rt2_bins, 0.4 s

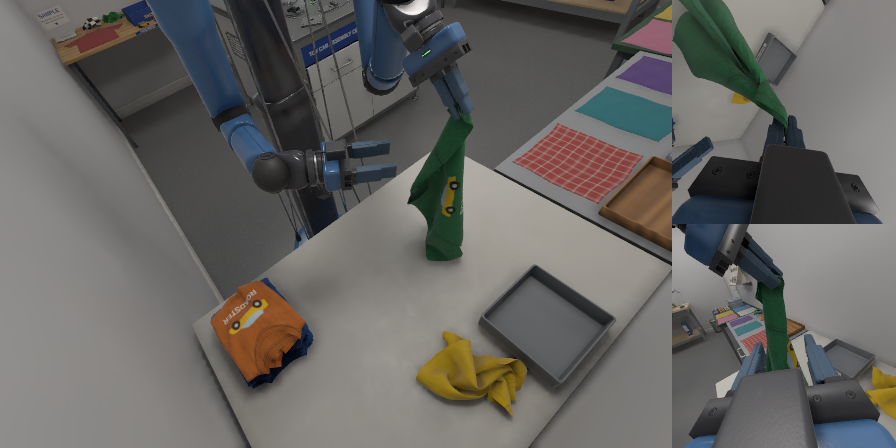R 428 -64 368, 54 84 -8, 84 -54 0, 56. L 497 52 446, 67 0 -74, 68 40 62, 7. Base. Camera 790 -385 796, -56 28 -78, 61 78 -16

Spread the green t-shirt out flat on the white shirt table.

0 131 124 128 127 128 138 103 127 128 130 152 125 94 234 128 128 128
